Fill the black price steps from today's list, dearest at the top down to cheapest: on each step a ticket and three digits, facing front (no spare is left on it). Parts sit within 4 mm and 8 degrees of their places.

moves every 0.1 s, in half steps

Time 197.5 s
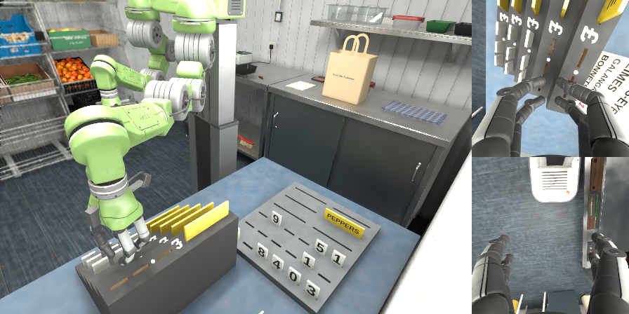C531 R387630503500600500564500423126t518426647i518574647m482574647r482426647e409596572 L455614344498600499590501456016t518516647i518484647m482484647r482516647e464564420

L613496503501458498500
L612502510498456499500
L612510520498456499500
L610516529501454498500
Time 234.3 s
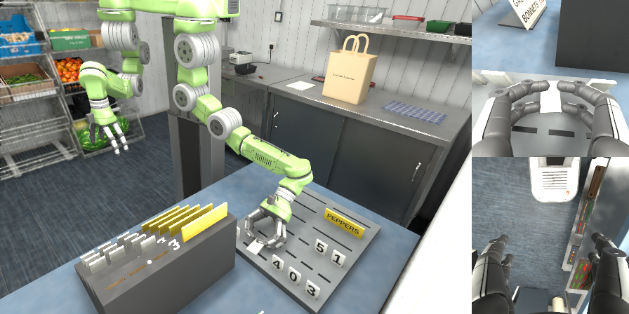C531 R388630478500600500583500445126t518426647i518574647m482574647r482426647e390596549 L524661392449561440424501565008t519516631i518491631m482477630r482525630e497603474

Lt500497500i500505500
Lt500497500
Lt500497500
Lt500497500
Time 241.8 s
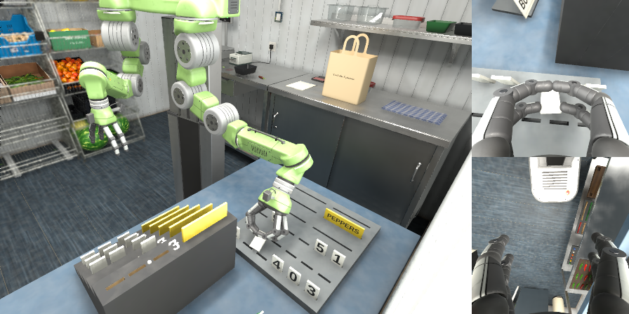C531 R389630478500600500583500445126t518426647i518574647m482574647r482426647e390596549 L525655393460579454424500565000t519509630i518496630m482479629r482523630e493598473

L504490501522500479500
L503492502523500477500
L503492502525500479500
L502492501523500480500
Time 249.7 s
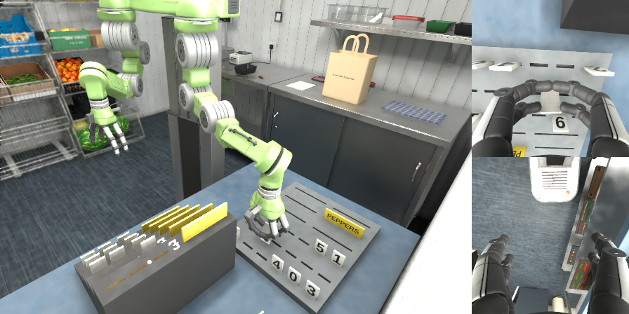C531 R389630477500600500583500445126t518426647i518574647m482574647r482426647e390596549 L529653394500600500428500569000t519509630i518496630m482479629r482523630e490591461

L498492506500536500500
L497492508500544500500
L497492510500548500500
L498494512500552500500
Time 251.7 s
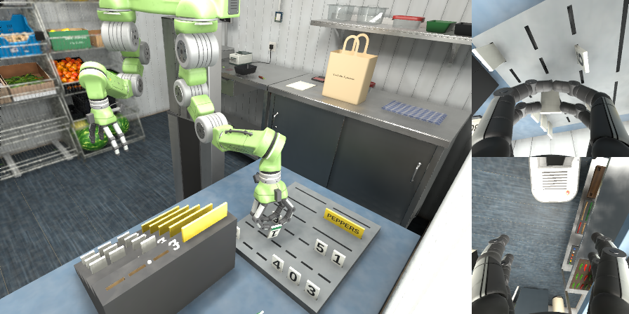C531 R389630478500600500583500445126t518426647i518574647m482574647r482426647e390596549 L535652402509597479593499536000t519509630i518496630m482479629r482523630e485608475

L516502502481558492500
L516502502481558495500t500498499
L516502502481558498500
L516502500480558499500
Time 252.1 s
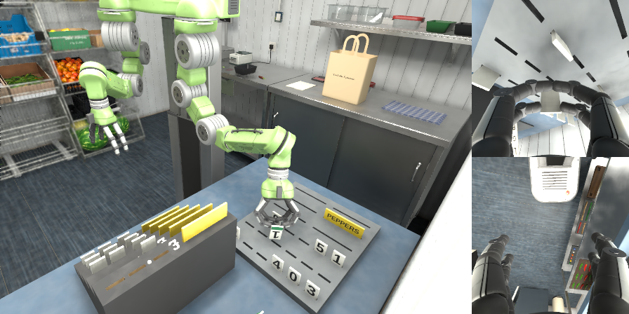C531 R389630478500600500583500445126t518426647i518574647m482574647r482426647e390596549 L539652401500593464600498494000t519509630i518496630m482479629r482523630e486611478

L515502497480556502500
L515502497482554503500
L512502497483552505500
L511500496483546505500
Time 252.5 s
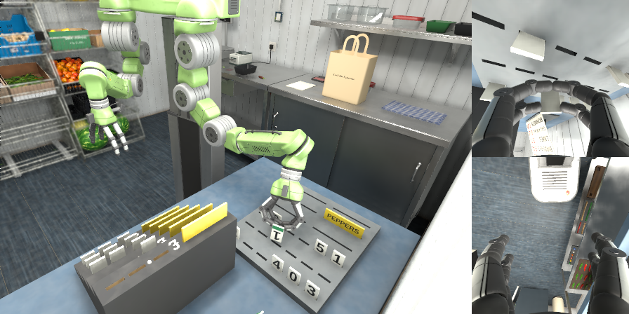C531 R389630478500600500583500445126t518426647i518574647m482574647r482426647e390596549 L541653400481587455590497456000t519509630i518496630m482479629r482523630e493611475

L508500496485538506500
L507500498487530507500
L504500498489524507500
L503500500492518507500
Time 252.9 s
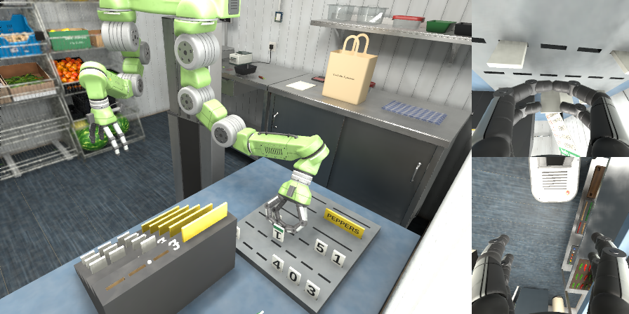C531 R389630478500600500583500445126t518426647i518574647m482574647r482426647e390596549 L543653399466582453577495436000t519509630i518496630m482479629r482523630e501609472

L502500501493512505500
L500498500t500499499
hold
L499498502500500500500
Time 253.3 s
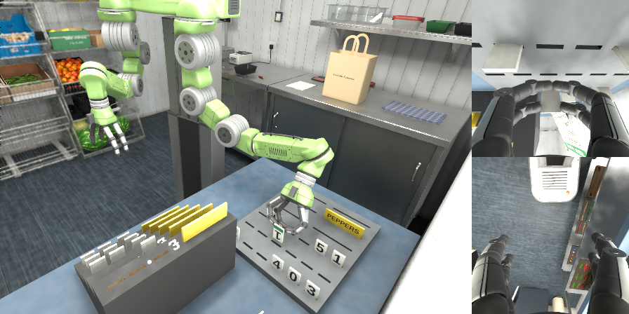C531 R389630478500600500583500445126t518426647i518574647m482574647r482426647e390596549 L543654399462579453573495432000t519509630i518496630m482479629r482523630e503609471

hold
hold
hold
hold
hold
hold
hold
Lt500498499
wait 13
L500496503501500498500
L506494505504500495500
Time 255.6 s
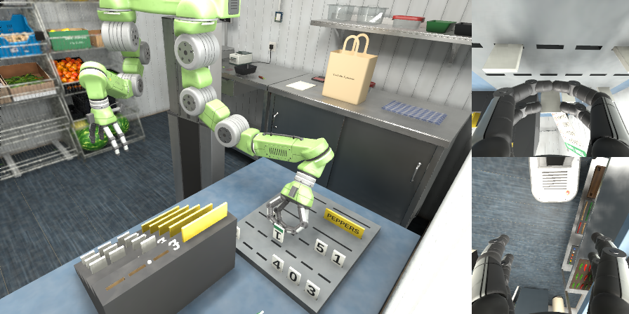C531 R389630478500600500583500445126t518426647i518574647m482574647r482426647e390596549 L543654399462580453573495432000t519509630i518496630m482479629r482523630e503608471

L512492507509500492500
L521488512514500486500
L528484517518500481500t500499499
L534482522522500479500
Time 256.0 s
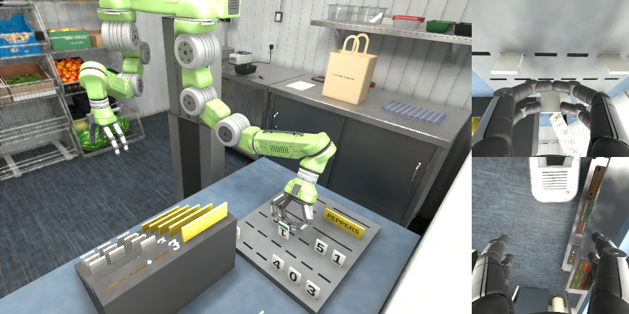C531 R389630478500600500583500445126t518426647i518574647m482574647r482426647e390596549 L547652401470587461573495432000t519509630i518496630m482479629r482523630e504607470

L537482524522500479500
L541484525523500477500
L544486525524500476500
L548486523524500476500
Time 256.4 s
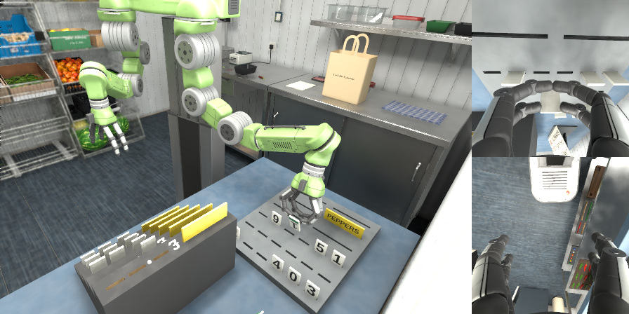C531 R389630478500600500583500445126t518426647i518574647m482574647r482426647e390596549 L557649407484596477572495431000t519509630i518496630m482479629r482523630e506604467

L549486519523500477500
L550490514522500479500
L551494510520500478500t500498499
L552498503518500481500
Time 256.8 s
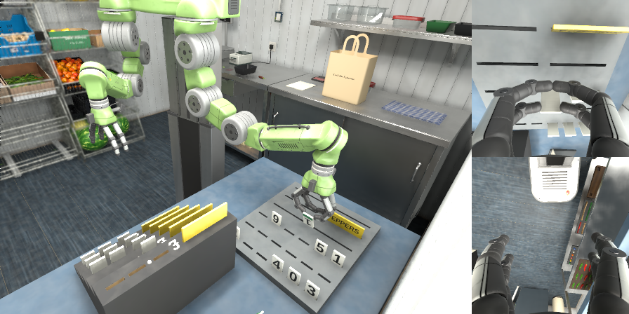C531 R389630478500600500583500445126t518426647i518574647m482574647r482426647e390596549 L568647410500600492571495430000t519509630i518496630m482479629r482523630e510601462

L549502496514500486500
L547506492507500491500
L542510490
L536512487t500501500i500499499m500503500r500497500
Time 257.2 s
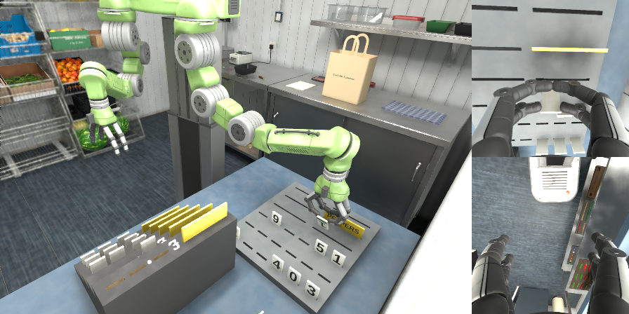C531 R389630477500600500583500445126t518426647i518574647m482574647r482426647e390596549 L579649408506600500571495430000t519509630i518496630m482479629r482523630e516598457

L528514487t500504500i500493500m500505501r500494500
L520512488t500505500i500490500m500506501r500492500
L516510490m500507501r500491500
L509508492m500508499r500490499
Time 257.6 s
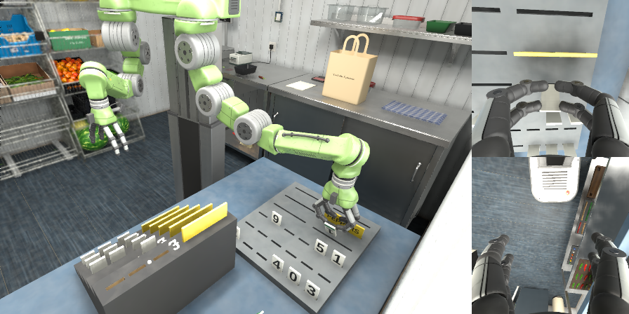C531 R389630478500600500583500445126t518426647i518574647m482574647r482426647e390596549 L584652405506600499571495430009t519513630i518488630m482479633r482522632e520596454

L507506495m500510497r500489497
Lm500511495r500488496
Lm500513494r500487495
Lm500514493r500486494
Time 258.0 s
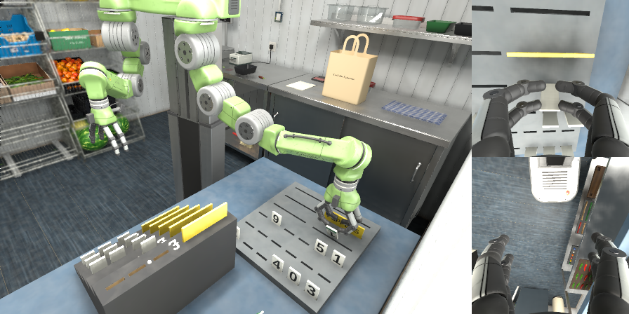C531 R389630478500600500583500445126t518426647i518574647m482574647r482426647e390596549 L585653405506600499571495430012t519514630i518486630m482479634r482521634e521595453

L499498502m500515493r500485493
Lm500516492r500484492
L498500499502500501500m500517491r500483491
L498500496m500518490r500482490
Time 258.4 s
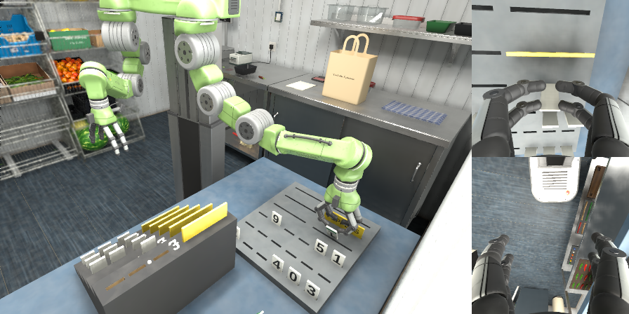C531 R389630478500600500583500445126t518426647i518574647m482574647r482426647e390596549 L585653404506600500571496430012t519514630i518486630m482479634r482521634e521595453

L498502496502500501500m500520489r500481489
Lm500521488r500480488
L498502503m500522487r500479487
L498502503m500523486r500478486
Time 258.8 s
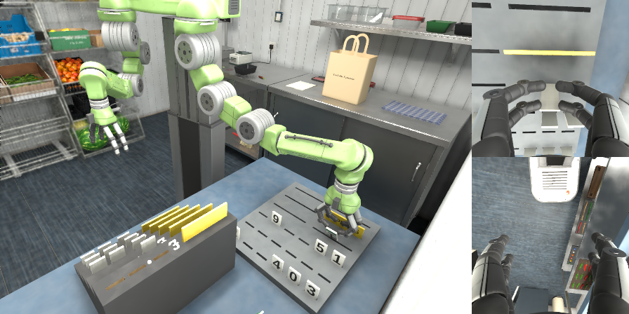C531 R389630478500600500583500445126t518426647i518574647m482574647r482426647e390596549 L585654404505600500571496430012t519514630i518486630m482479634r482521634e521594452

L499502502499500502500r500477486
L499500502496500505500m500525485r500476485
L502500504491500508500m500526483r500475484
L504500508487500510500m500527482r500474483
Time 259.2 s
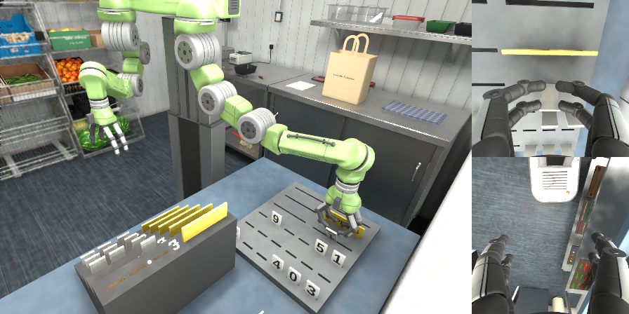C531 R389630477500600500583500445126t518426647i518574647m482574647r482426647e390596549 L585655404501600496571496430012t519514630i518486630m482479634r482521634e522594453

L505500509484498513500m500527481r500473482
L505502509485500516500m500528480r500473481
L505502509486500514500m500529479r500472480
L505502509486500514500m500530478r500471479
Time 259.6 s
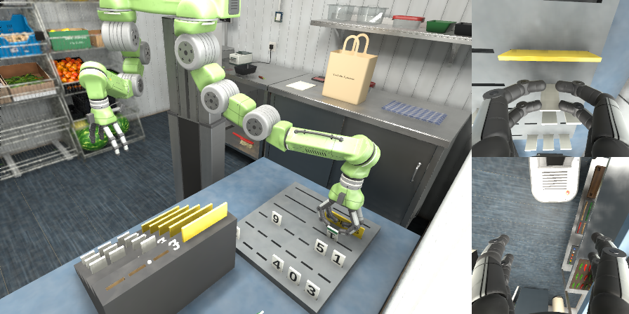C531 R389630478500600500583500445126t518426647i518574647m482574647r482426647e390596549 L586655405491599486572496430012t519514630i518486630m482479633r482521634e526593456

L505504509485500516500m500530478r500470478
L505506509483500515500m500531477r500469477
L505506509487500513500m500532477r500468477
L504508508488500511500r500468476
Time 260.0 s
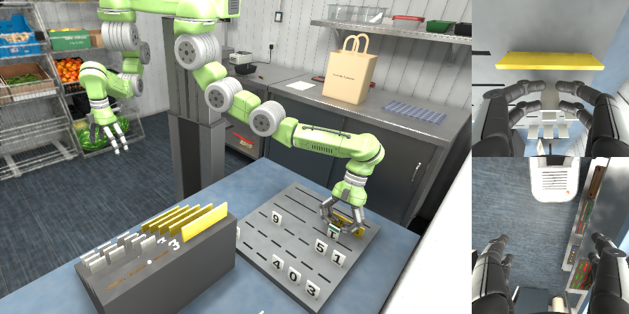C531 R388630478500600500583500445126t518426647i518574647m482574647r482426647e390596549 L587656406481595475572496431012t519514630i518486630m482479633r482522633e531590459

L502510507488500511500
L504512508490500510500
L501514506495500506500
L499516504499500504500
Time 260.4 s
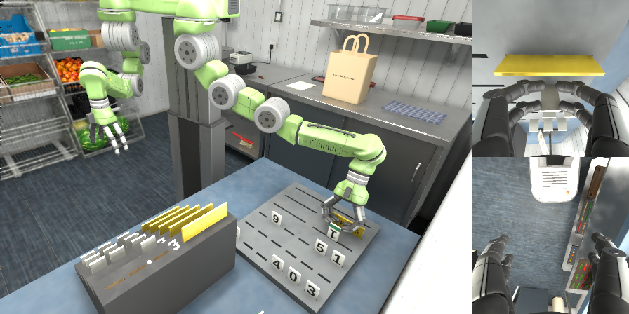C531 R388630478500600500583500445126t518426647i518574647m482574647r482426647e390596549 L588656407475592468572496431012t519514630i518486630m482479632r482522633e535588461

L498518503500500503500
L496520502
hold
hold
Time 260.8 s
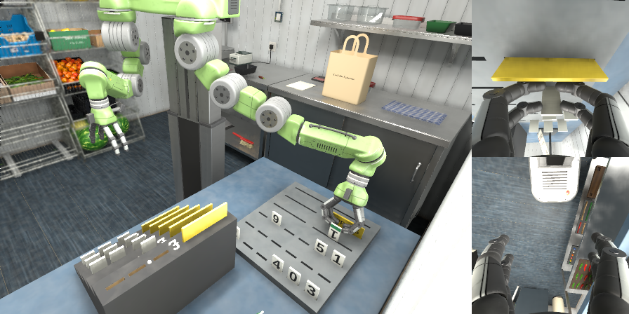C531 R389630478500600500583500445126t518426647i518574647m482574647r482426647e390596549 L588659407474591468572497431012t519514630i518486630m482492625r482510627e536587461

hold
Lm500501502r500498501
Lm500494506r500505505
Lm500492506r500507506
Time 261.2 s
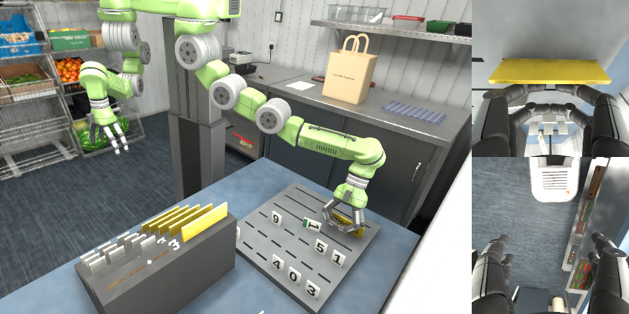C531 R389630478500600500583500445126t518426647i518574647m482574647r482426647e390596550 L588659407474591469572497431012t519514630i518486630m482492627r482508627e536588461

L498496503m500492505
Lr500504503
hold
Lm500499501r500501501
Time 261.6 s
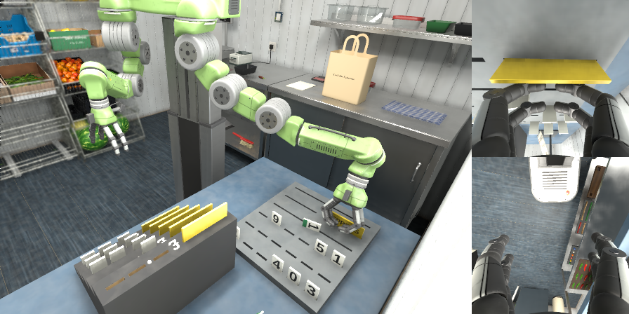C531 R389630478500600500583500445126t518426647i518574647m482574647r482426647e390596549 L588659407474591469572497431012t519514630i518486630m482486630r482513630e536588461

hold
hold
hold
hold
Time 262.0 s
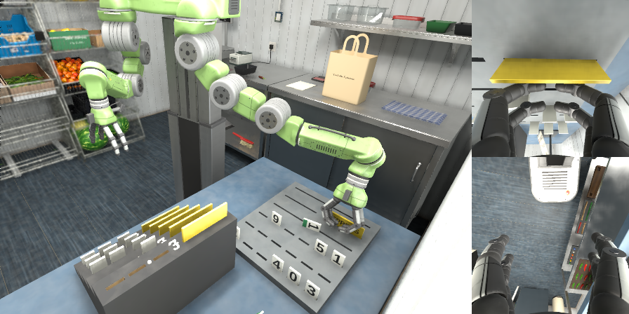C531 R389630478500600500583500445126t518426647i518574647m482574647r482426647e390596550 L588659407474591469572497431012t519514630i518486630m482486631r482514631e536588461

hold
hold
hold
L496488499
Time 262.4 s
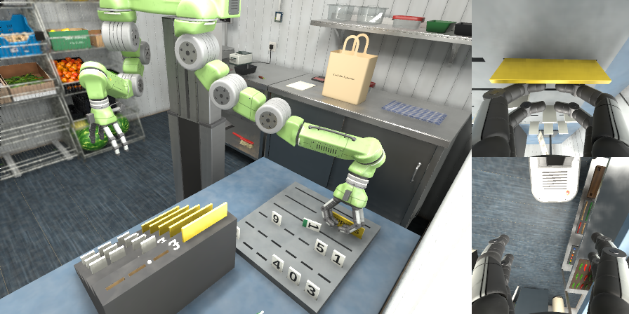C531 R389630478500600500583500445126t518426647i518574647m482574647r482426647e390596550 L588659407474591469572497431012t519514630i518486630m482486631r482514631e536588461

L494478498
L495466496
L495458493
L492454491
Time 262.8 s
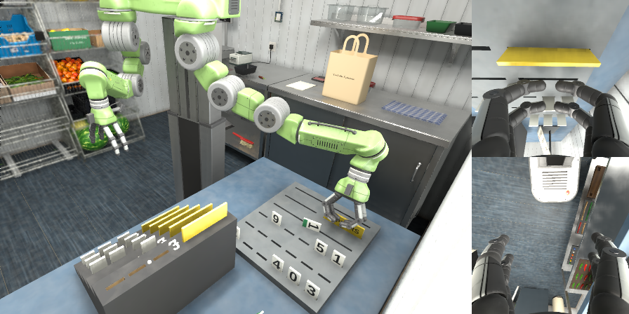C531 R389630478500600500583500445126t518426647i518574647m482574647r482426647e390596550 L587652405475592469572497431012t519514630i518486630m482486631r482514631e535587460

L489456491500498500500
L484468495499484502500
L477484497499470502500
L473494499499460502500
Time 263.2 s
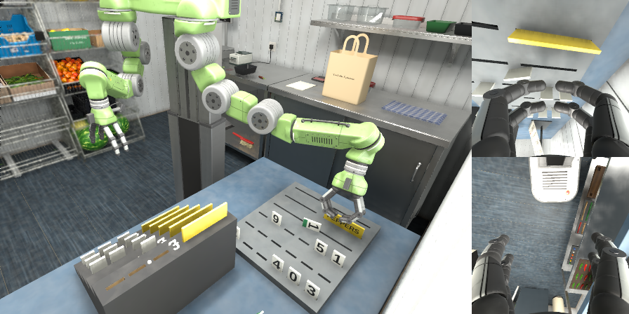C531 R389630478500600500583500445126t518426647i518574647m482574647r482426647e390596549 L584646404479591465582496443012t519514630i518486630m482486631r482514631e530590462

L471494498499454502500
L467494497500446503500
L464494494500442503500
L461494494499438502500
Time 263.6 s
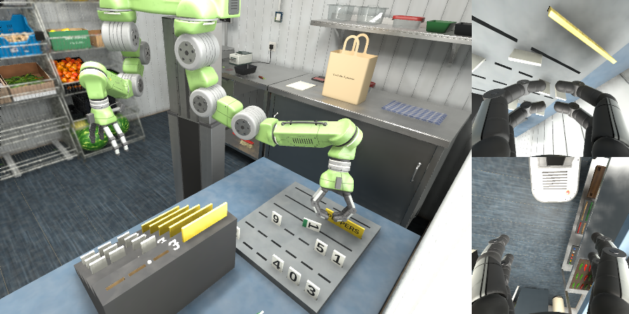C531 R389630478500600500583500445126t518426647i518574647m482574647r482426647e390596549 L577645402494591459598497479012t519514630i518486630m482486631r482514631e517598466

L461494494499436502500e434540519
L461494494499434502500
L461492494499434502500
L459492493498434503500
